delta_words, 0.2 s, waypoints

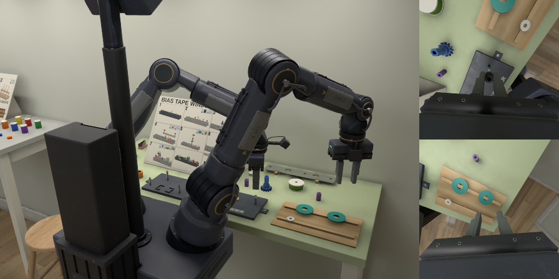R 392 510 947, 0 100 0, 100 0 2, 33. L 138 573 1043, 0 100 0, -15 0 -99, 17. Base. Camera 663, -1 37 93, 100 2 0

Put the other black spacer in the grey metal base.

R left 1 tipaway 0 L down 19 away 1 tipaway 0 close 6 B500499500
